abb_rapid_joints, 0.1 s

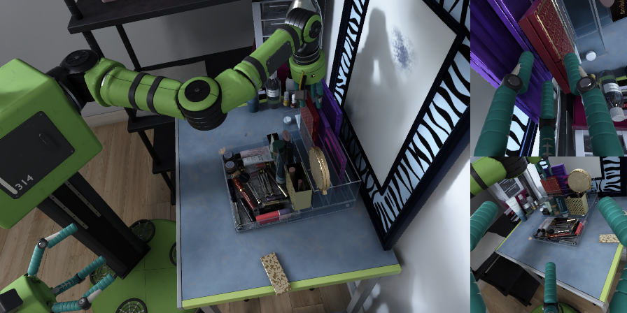R joints 23 29 -6 127 -79 67 -39, 412 -42 1131, 16 98 -7, 98 -15 14, 102. L joints 86 9 79 73 -79 -94 57, 454 579 983, 9 9 -99, -67 -73 -13, 38. Torso joints 723. Camera 772 -22 1619, -46 41 -78, 78 61 -14
T_ROB_R: MoveAbsJ [23.3,29.3,-5.7,126.7,-79.2,67.2,-39.3], vmax, fine, tool0;
T_ROB_R: g_MoveTo 101.9;
T_ROB_L: MoveAbsJ [86.2,9.3,79.3,72.9,-78.8,-93.5,57.1], vmax, fine, tool0;
T_ROB_L: g_MoveTo 37.5;
Set_torso [722.8];

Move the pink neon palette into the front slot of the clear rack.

T_ROB_R: MoveAbsJ [23.3,29.2,-5.6,126.5,-79.0,67.2,-39.5], vmax, fine, tool0;
T_ROB_L: MoveAbsJ [88.1,2.9,77.5,77.3,-79.1,-91.9,59.1], vmax, fine, tool0;
